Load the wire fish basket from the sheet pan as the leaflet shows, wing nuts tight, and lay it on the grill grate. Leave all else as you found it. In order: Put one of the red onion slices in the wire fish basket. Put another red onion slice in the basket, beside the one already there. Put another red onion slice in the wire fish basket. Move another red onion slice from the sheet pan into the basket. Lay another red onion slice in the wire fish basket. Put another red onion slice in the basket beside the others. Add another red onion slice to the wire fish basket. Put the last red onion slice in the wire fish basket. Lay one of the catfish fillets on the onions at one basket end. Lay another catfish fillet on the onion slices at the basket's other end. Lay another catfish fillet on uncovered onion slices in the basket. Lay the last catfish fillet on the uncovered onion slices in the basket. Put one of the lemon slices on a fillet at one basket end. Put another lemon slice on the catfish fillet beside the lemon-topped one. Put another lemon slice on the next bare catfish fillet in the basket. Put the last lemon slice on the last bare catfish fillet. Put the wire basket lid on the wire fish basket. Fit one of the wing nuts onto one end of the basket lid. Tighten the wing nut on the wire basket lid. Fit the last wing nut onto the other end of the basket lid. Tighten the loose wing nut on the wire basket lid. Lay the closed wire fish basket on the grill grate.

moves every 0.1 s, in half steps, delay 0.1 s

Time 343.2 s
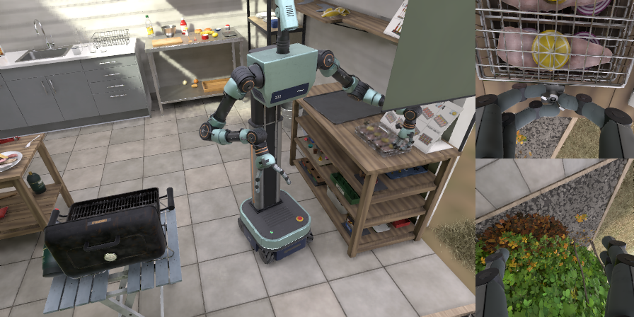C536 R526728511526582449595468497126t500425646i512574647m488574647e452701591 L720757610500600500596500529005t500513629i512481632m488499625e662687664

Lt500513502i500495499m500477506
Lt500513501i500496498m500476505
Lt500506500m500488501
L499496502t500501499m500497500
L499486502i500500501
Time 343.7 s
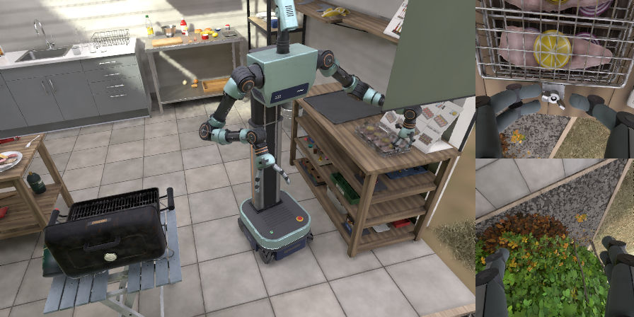C536 R525728511526582449595468497126t500425646i512574647m488574647e452701591 L719756610500600500596500529035t500527630i512475630m488474630e663687665

L499470502t500498500i500501500
L497450501
L498436504i500501500m500501500
L499430506
L500430511500502500500
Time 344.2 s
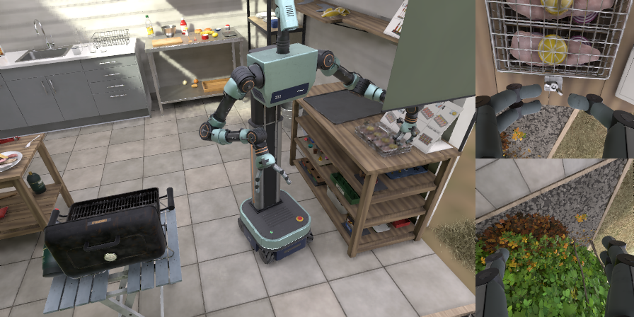C536 R525728511526582449595468497126t500425646i512574647m488574647e452701591 L719746610500600500596500529032t500525629i512476630m488476630e665683668

L500444511500504500500
L500460511
L499480506
hold
hold
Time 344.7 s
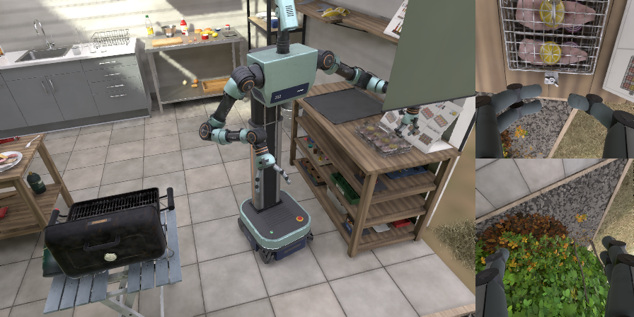C536 R525728511526582449595468497126t500425646i512574647m488574647e452701591 L720736612500600500596500527032t500525630i512476631m488476630e669676674

hold
hold
L499498502
hold
L499498502
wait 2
B496501500
B485503500
B470505500
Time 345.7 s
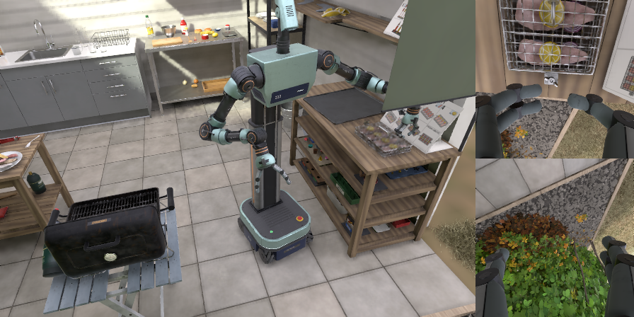C536 R525728511526582449595468497126t500425646i512574647m488574647e452701592 L720736613500600500596500527032t500525630i512476631m488476630e669676674

B455508500
B445510500
B442511500
B445510500
B452508500
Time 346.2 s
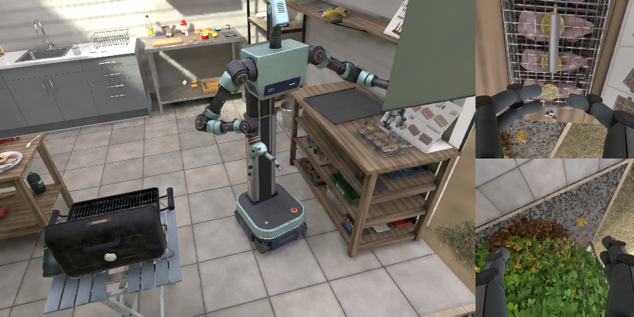C536 R517727537527582449595468498126t500425646i512574647m488574647e444700613 L712735638500600499596500527032t500525630i512476631m488476630e662675696

B464506500
B481503500
hold
hold
hold
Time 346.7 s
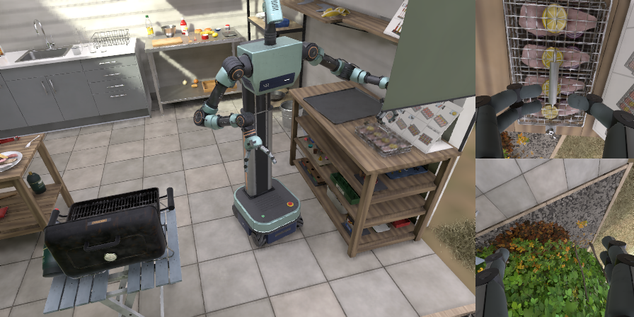C536 R514727549527582449595468497126t500425646i512574647m488574647e441701628 L708736650500600499596500527032t500525630i512476631m488476630e657676710

hold
hold
hold
hold
hold
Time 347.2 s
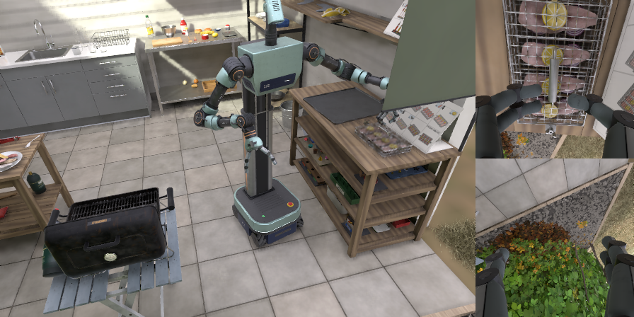C536 R514728548526582449595468497126t500425646i512574647m488574647e440701628 L709736649500600500596500527032t500525630i512476631m488476630e657675710

hold
hold
L495510502
L494524504
L492544503
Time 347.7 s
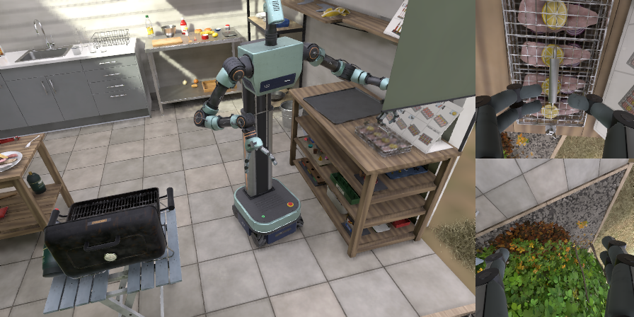C536 R514728548526582449595468497126t500425646i512574647m488574647e441701628 L709737649500600500596500527032t500525630i512476631m488476630e657676710

L495554502
L496552500
L497542501
L497530501
L497524501
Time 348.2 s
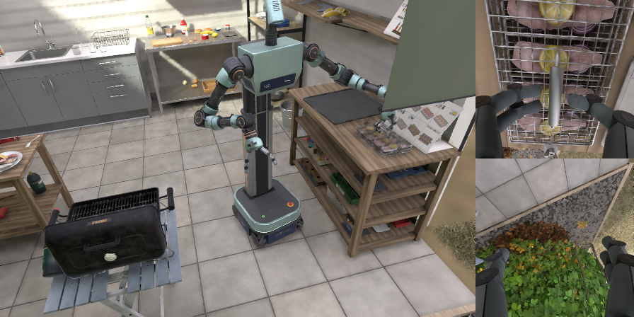C536 R514728548526582449595468497126t500425646i512574647m488574647e441701628 L708750649500600500596500527032t500525630i512476631m488476630e654682707

L499512502
L497504501500500500500
hold
L497498501
Lt500496500i500504500m500504500
Li500505500m500505500
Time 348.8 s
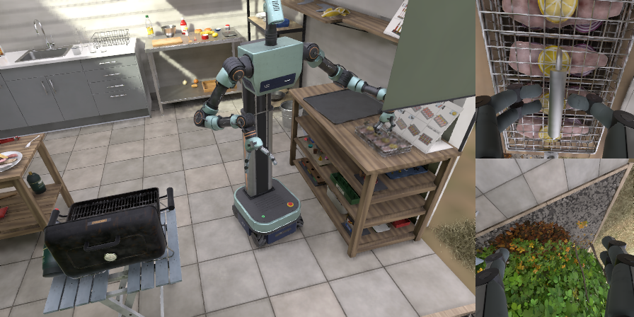C536 R514728548526582449595468497126t500425646i512574647m488574647e441701628 L708753649500600500596500527032t500525630i512476631m488476630e652684706

Lt500496500i500505500
Lt500497500i500505500m500505500
Lt500497500i500505500m500505500
Li500505500m500505500
Lt500497500i500505500m500505500
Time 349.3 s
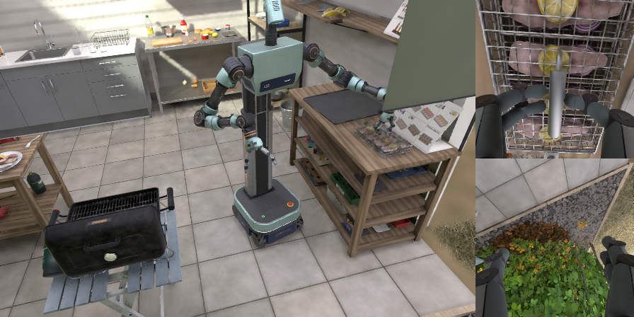C536 R514728548526582449595468497126t500425646i512574647m488574647e441701628 L708753649500600500596500527020t500520630i512483631m488482630e652684706

Lt500496500i500505500m500505500
Lt500496500i500505500m500505500
Lt500496500i500505500m500505500
Lt500496500i500505500m500505500
Lt500496500i500505500m500505500
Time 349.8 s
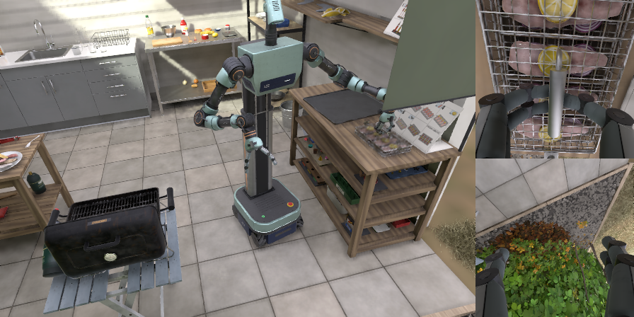C536 R514728548526582449595468497126t500425646i512574647m488574647e441701628 L708753649500600500596500527009t500515630i512490631m488489630e652684706

Lt500495500i500505500m500505500
Lt500495499
L497496501t500495499
L497488501t500495500
L497478501t500496497i500504498m500503498
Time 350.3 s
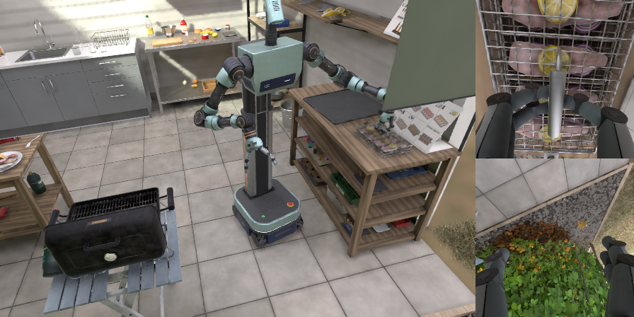C536 R514728548526582449595468497126t500425646i512574647m488574647e441701628 L708753649500600500596500527000t500509630i512495631m488495631e652684706

L498464499t500492493i500507495m500507495
L498446499t500488489i500511492m500511492
L499424502
L495404502t500487490i500512492m500511493
L496396500t500489492i500511493
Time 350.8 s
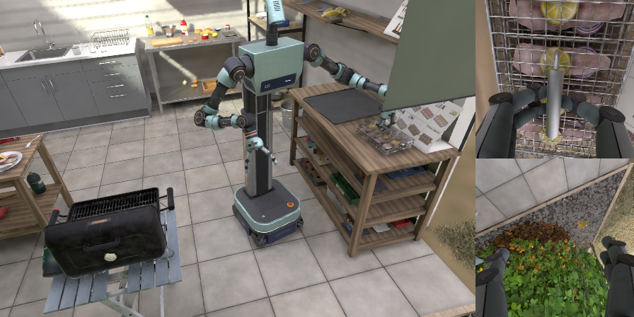C536 R514728548526582449595468497126t500425646i512574647m488574647e440701628 L708745649500600500596500527000t500506628i512497630m488498630e655680709

L496400500500502500500
L488414497500506500500m500509495
L479426493502512501500t500497498i500502498m500502499
L466444488502522501500i500501499m500501499
L458462482504534500500t500489492i500511493m500510493
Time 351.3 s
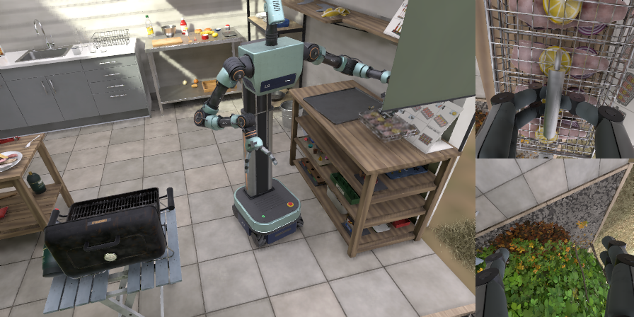C536 R514728548526582449595468497126t500425646i512574647m488574647e440701628 L706725648500600500597500523000t500505629i512499630m488498630e660668714

L450472481504540500500
L447474477504540500500m500511493
L446476479504540500500t500489491
L448476480504540500500t500501501i500497500m500497501
L448476480504540500500t500488491i500510492m500510493
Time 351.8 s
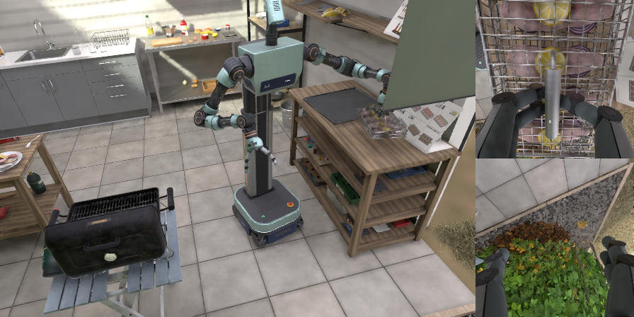C536 R514728548526582449595468497126t500425646i512574647m488574647e440701628 L695720643501600504600499491000t500505629i512499631m488499630e660670712

L450476479504538500500i500512492
L455478483504532500500i500513491
L464480487503526499500m500512492
L479482493502514501500
L489486500m500511493
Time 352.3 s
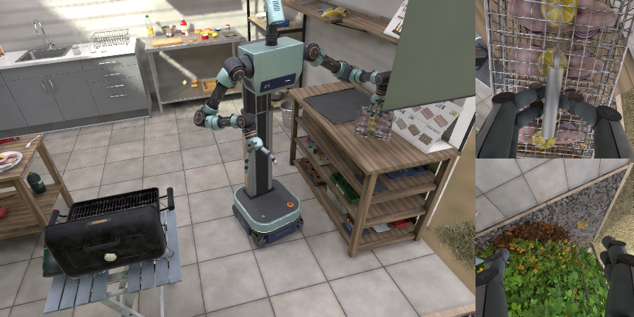C536 R514728548526582449595468497126t500425646i512574647m488574647e440701628 L685717638503600507592499461000t500504629i512499632m488500631e657678707

hold
L497490503
hold
hold
L493488501
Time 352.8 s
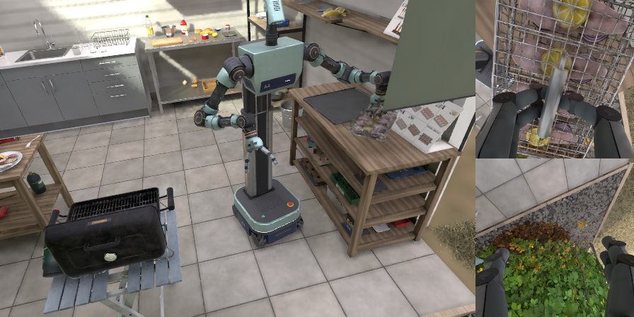C536 R514728548526582449595468497126t500425646i512574647m488574647e440701628 L684717638503600507591500459000t500503629i512500631m488500631e657678706

L491488501
hold
hold
hold
hold
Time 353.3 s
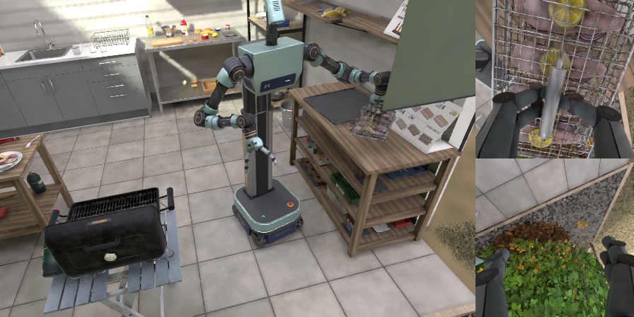C536 R514728548526582449595468497126t500425646i512574647m488574647e440701628 L683717638503600507591500459000t500504629i512499632m488500631e656679706

hold
hold
hold
hold
hold
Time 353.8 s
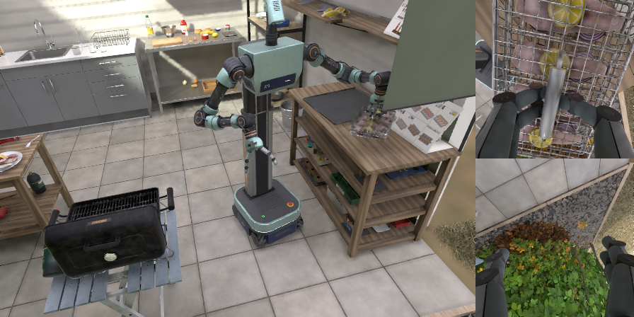C536 R514728548526582449595468497126t500425646i512574647m488574647e440701628 L683717638503600507591500459000t500504629i512499632m488500631e656679706

hold
hold
hold
hold
hold
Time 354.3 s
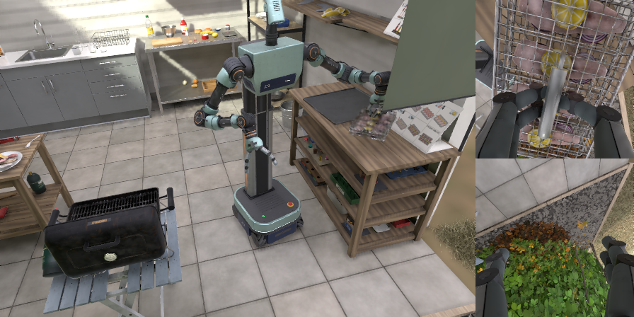C536 R514728548526582449595468497126t500425646i512574647m488574647e440701628 L683717638503600507591500459000t500504629i512500632m488500631e656679706

hold
hold
hold
hold
hold
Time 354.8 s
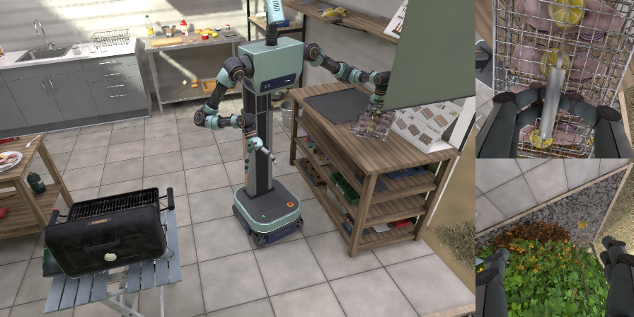C536 R514728548526582449595468497126t500425646i512574647m488574647e440701628 L683717638503600507591500459000t500504629i512499632m488500631e656679706

hold
hold
hold
hold
hold
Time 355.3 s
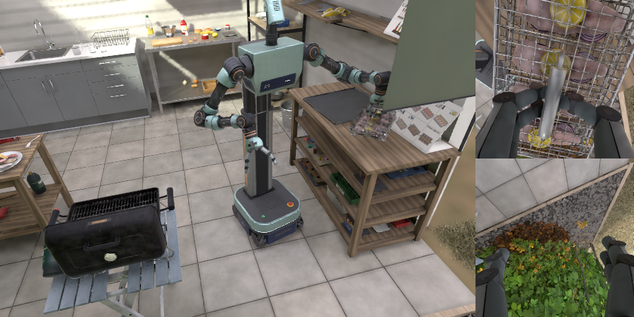C536 R514728548526582449595468497126t500425646i512574647m488574647e440701628 L683717638503600507591500459000t500504629i512499632m488500631e656679706

hold
hold
B497496497
B491488492
B484479486
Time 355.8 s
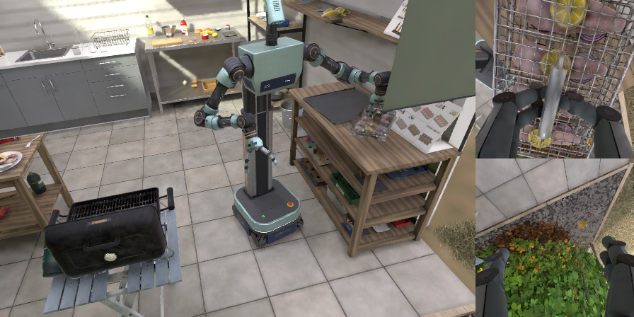C536 R514728548526582449595468497126t500425646i512574647m488574647e440701628 L683717638503600507591501459000t500504629i512499632m488500631e656679706

B477470481
B471462476
B466455471
B462451468
B459448465
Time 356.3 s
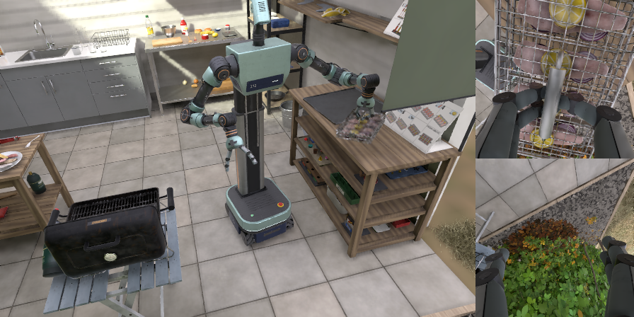C536 R485728553522582447594468490126t500425646i512574647m488574647e416700638 L660716630503600507588500452000t500504629i512499632m488500631e638678701

B456445463
B456444462
B455444462
B456445463
B459449466
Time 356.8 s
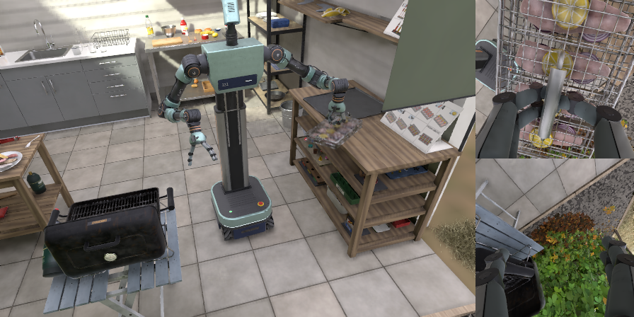C536 R434728568515582445592468478126t500425646i512574647m488574647e378701661 L618717621504600507581500441000t500503629i512500632m488500631e606678694

B464454469
B467458472
B474465477
B480473482
B486481487
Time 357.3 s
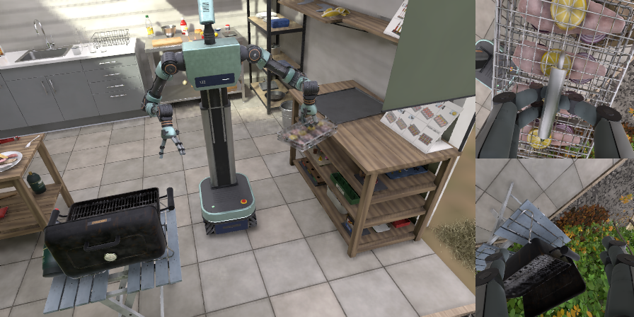C536 R397728583510582444589468469126t500425646i512574647m488574647e349701683 L585716619505600506575500434000t500503629i512499632m488500631e578679692

B492490493
hold
B501499500
B502498499
B502496498
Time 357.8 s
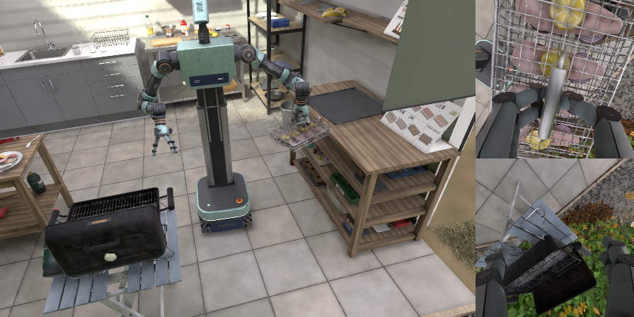C536 R385728589508582443588468466126t500425646i512574647m488574647e343701689 L575716619505600506573500431000t500503629i512499632m488501631e572679692

B502495497
B502493497
B503492496
B503491496
B504491496
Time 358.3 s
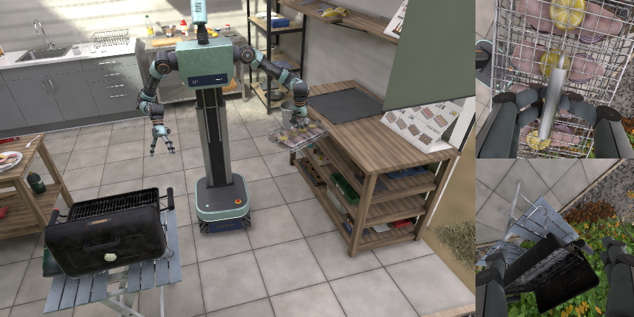C536 R382728588508582443588468465126t500425646i512574647m488574647e340701688 L571716616505600506572500431000t500503629i512500632m488501631e570679689

B504490495
B504490495
B504490495
B504490495
B504490495
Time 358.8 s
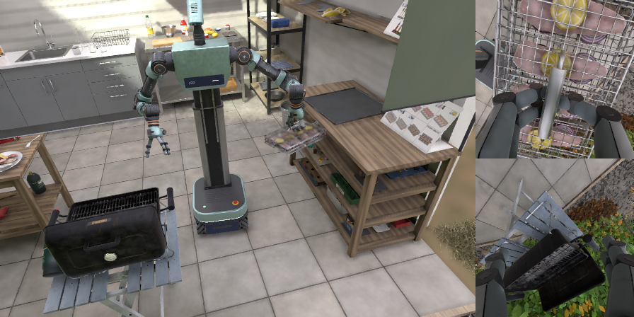C536 R375728586507582443588468464126t500425646i512574647m488574647e335701687 L565717611505600506571500429000t500503629i512500632m488501631e565679684

B504490495
B504491495
B504491495
B503493496
B503494497
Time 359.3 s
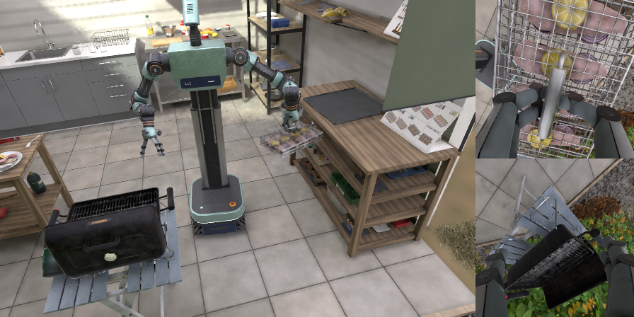C536 R369728585506582443587468463126t500425646i512574647m488574647e330701687 L560717606505600506570500428000t500503629i512500632m488501631e560679679

B502495498
B502496498
B501497499
hold
hold
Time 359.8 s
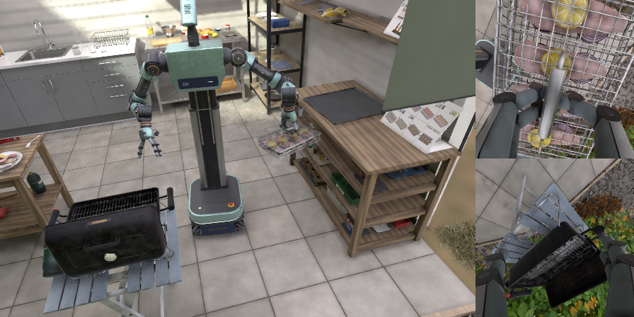C536 R366728584505582443587468462126t500425646i512574647m488574647e328701686 L556716603505600506569500428000t500503629i512500632m488501631e557679677

hold
hold
B500499499
B501498499
B501498499
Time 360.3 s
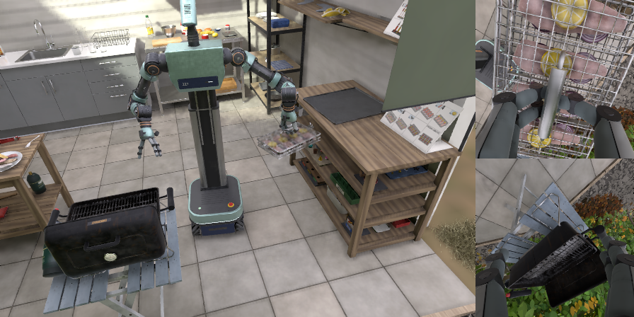C536 R366728584505582443587468462126t500425646i512574647m488574647e327701686 L556717603505600506569500428000t500503629i512500632m488501631e557679677

B501498499
B501497498
B501497498
B501497498
B501497499
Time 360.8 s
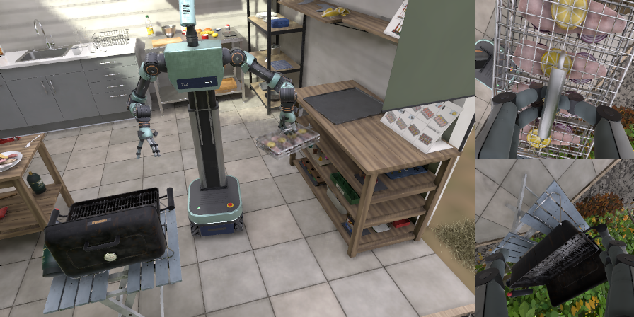C536 R364728584505582443586468461126t500425646i512574647m488574647e326701686 L554717602505600506569500427000t500503629i512500632m488501631e556679676

B502496498
L497488503 B502496498
B502495498
B502495498
B502495498
